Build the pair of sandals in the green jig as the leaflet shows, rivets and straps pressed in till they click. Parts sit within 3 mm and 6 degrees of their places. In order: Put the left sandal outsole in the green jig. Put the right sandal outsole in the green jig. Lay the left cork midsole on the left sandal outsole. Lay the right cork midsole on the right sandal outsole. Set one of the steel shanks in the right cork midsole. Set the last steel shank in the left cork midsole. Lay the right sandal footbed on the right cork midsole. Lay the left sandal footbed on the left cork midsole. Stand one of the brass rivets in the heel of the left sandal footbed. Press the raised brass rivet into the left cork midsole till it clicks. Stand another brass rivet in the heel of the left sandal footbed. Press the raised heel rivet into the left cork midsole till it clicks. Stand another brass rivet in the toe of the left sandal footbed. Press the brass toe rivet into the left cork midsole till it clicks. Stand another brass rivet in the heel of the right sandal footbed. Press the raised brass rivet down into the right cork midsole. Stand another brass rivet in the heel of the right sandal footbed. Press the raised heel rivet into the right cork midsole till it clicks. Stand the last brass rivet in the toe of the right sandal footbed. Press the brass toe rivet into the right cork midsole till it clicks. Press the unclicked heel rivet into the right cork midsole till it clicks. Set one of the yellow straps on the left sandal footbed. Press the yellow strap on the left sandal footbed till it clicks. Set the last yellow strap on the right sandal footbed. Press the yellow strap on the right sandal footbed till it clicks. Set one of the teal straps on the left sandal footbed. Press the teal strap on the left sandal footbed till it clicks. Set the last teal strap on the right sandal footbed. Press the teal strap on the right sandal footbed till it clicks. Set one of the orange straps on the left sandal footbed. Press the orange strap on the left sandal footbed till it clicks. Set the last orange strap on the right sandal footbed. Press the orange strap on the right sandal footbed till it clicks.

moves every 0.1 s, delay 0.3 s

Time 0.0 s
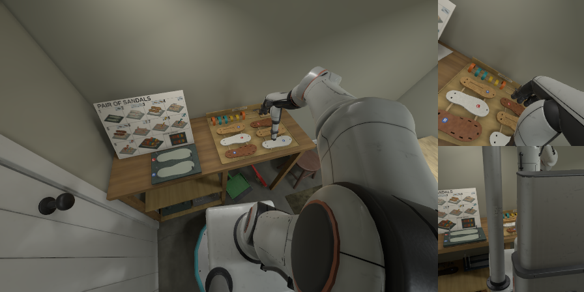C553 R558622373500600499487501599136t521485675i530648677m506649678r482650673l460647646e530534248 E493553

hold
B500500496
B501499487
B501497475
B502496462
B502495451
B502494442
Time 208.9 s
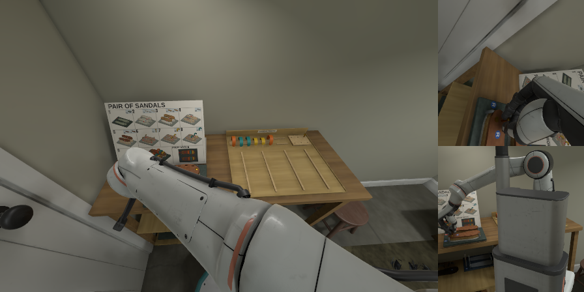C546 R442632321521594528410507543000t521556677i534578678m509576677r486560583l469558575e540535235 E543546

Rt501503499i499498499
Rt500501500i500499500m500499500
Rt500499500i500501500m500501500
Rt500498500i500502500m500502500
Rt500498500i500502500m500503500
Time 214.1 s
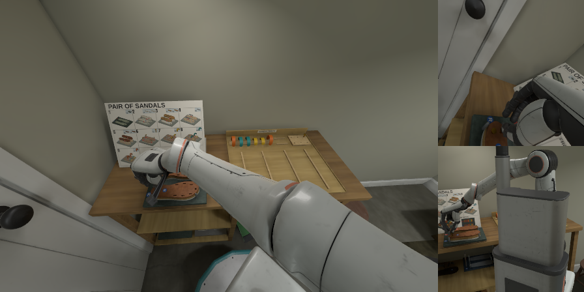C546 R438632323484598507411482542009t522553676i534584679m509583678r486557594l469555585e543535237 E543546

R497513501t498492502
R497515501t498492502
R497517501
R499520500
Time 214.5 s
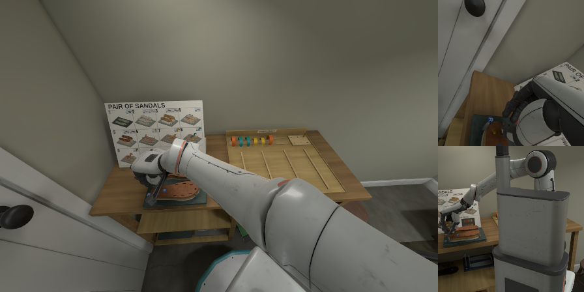C546 R437632323484598507411482542012t522550677i534584679m509583678r486557594l469555585e542535238 E543546

R500523499
Rt497494501
hold
Rt496492502
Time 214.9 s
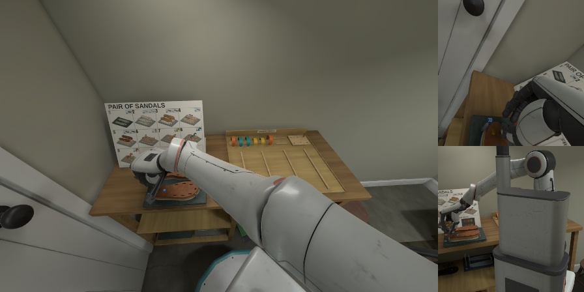C546 R437633324484599507411483542013t522550677i534584679m509583678r486557594l469555585e541535239 E543546

Rt495492502
R497518499t495491503
R498505498
R500495499
R505490502t496490502
R514488505t498496500
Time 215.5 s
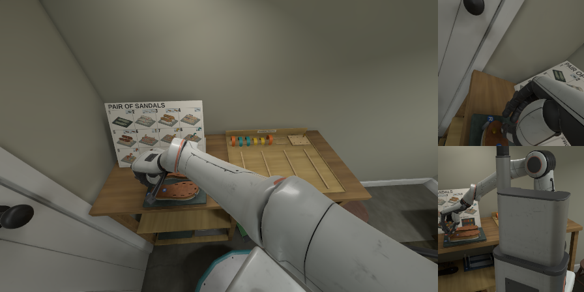C546 R437633324485599506411484542011t522551676i534584679m509583678r486557594l469555585e542535239 E543546

R524491509501500500500t502505499
R532496512t503507498
R539499517501500499500
R544500519501500498500
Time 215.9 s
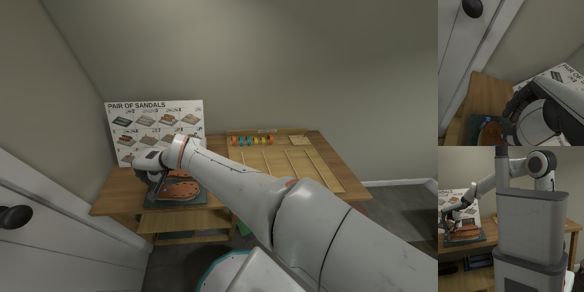C546 R440629324484598507411483542020t518542678i534584679m509583678r486557594l469555585e544535236 E543546

R548500520501500498500t501501500
R549500521501500497500
R549500521501501497500
R549501521501501497500
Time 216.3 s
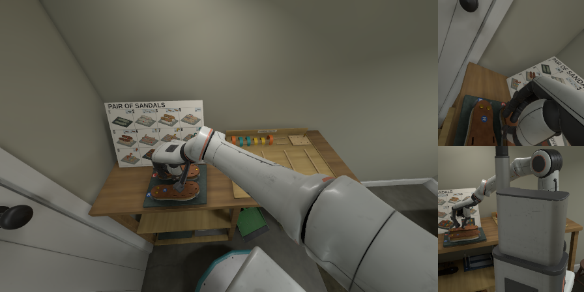C546 R456628331485599508411483541013t521549676i534584679m509583678r486557594l469555585e548534234 E543546

R550501520501500496500
R550500521501500496500
R549500521501500496500
R550501521501500496500
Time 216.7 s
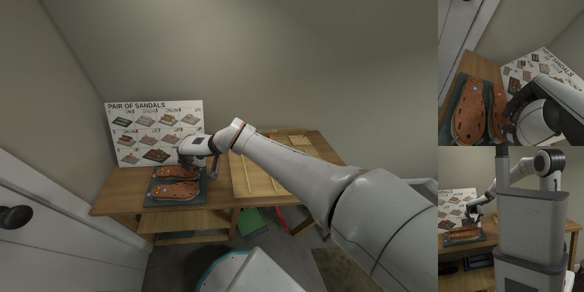C546 R477628341487599510411484542013t521549677i534584679m509583678r486557594l469555585e550534234 E543546

R549500521501501496500
R549500521501501496500
R548500520501500496500
R549500520501500496500
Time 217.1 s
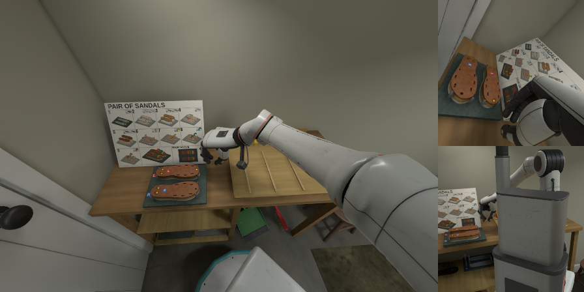C546 R499629350491599512410486541013t521549677i534584679m509583678r486557594l469555585e551534237 E543546

R550500520502501496500
R549501520502501496500
R549500521501500496500
R549500521501500496500
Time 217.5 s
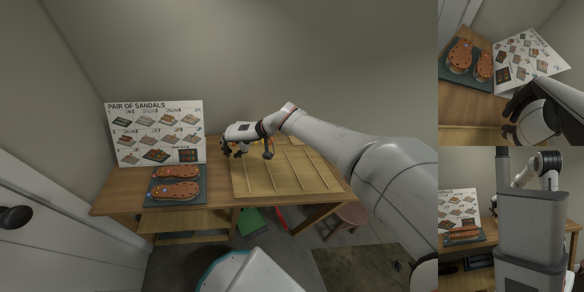C546 R523628361495599515410489541013t521549677i534584679m509583678r486557594l469555585e554536245 E543546

R548500520502501496500
R549500520502501496500
R548500519
R548500520501500497500
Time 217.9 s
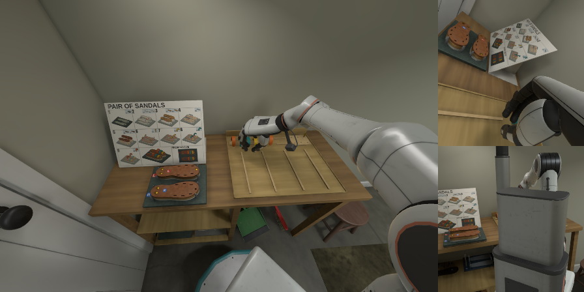C546 R541629369499599517409492541013t521549677i534584679m509584678r486557594l469555585e557538252 E543546

R549499520502501496500
R549499520502501496500
R548499519502500497500
R548500520502500497500
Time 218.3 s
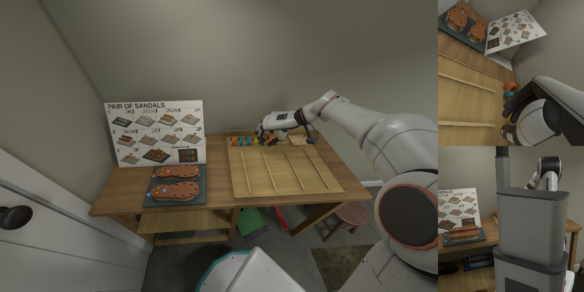C546 R563629379503598519409495541013t521549677i534584679m509583678r486557594l469555585e563542262 E543546

R548500520502501497500
R548499520502501497500
R548499519
R547499519502500498500
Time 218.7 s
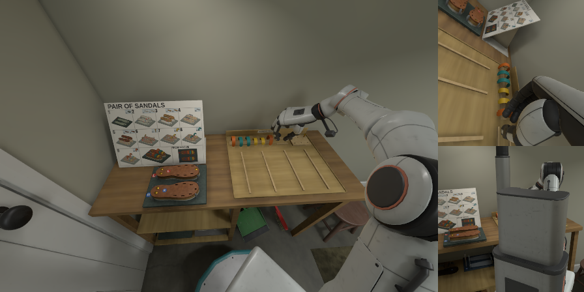C546 R584629388507598521409497542013t521549677i534584679m509583678r486557594l469555585e572549272 E543546

R543500518502500498500
R538500516501501498500
R532501513501501498500
R526503511
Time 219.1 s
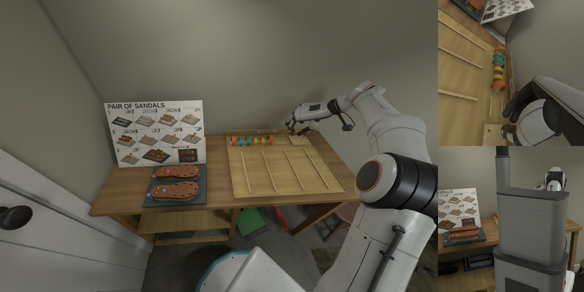C546 R605629398509597522409499542013t521549677i534584679m509583678r486557594l469555585e583562283 E543546

R521506508e515541516
R514510505501500499500e510531510
R507510502
hold
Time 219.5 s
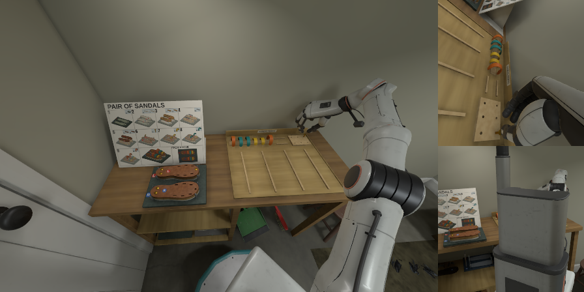C546 R620630404511597523409500542013t521549677i534584679m509584678r486557594l469555585e592579292 E543546

hold
hold
hold
R500499499
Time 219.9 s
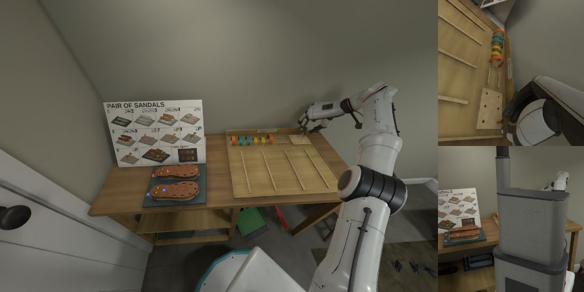C546 R624633406511597524409500542013t521549677i534584679m509583678r486557594l469555585e595587295 E543546

R500500499
R499503499
R499506500500500499500
R499509500
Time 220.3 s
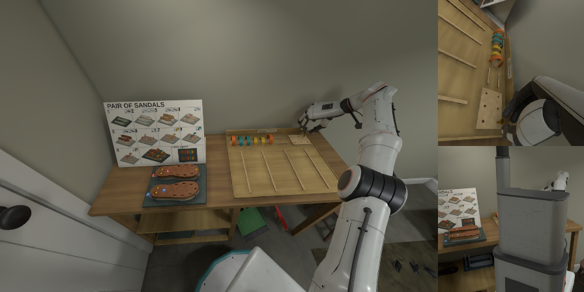C546 R624633406511596524409500542013t521549677i534584679m509583678r486557594l469555585e595587295 E543546

R499510499
R499508498
R500506498
hold
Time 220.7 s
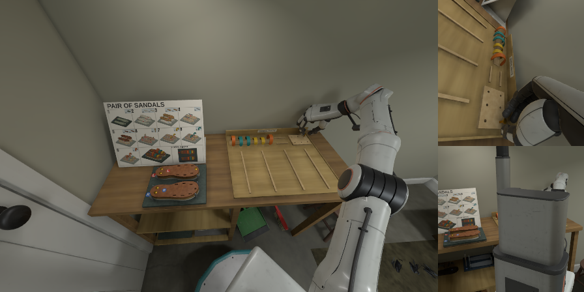C546 R624637406512596523409501542013t521549677i534584679m509583678r486557594l469555585e594586295 E543546

R501501499
hold
Ri499501499
Rt500502500i499497499m500498500
